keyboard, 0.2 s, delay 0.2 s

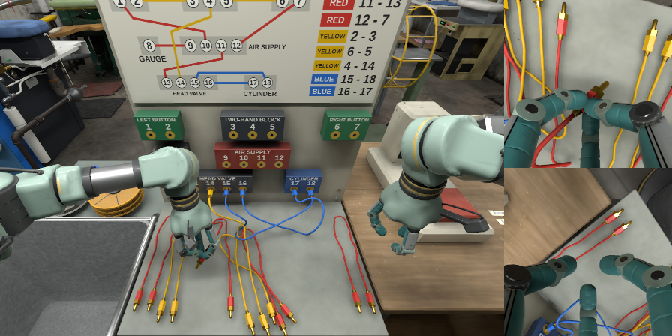R 291 433 293, 13 99 5, -93 14 -34, 27, tips 0 -21 147, 19 11 147, -19 11 147. L -122 546 323, 12 97 -20, -72 -5 -69, 2, tips 0 4 142, 11 -3 145, -11 -3 145. Base. Head 0 40. Camera 1532, 0 65 76, 100 0 0

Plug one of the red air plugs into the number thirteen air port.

R> x1 L> a9 r7 w20 i8 e18 j2 x2
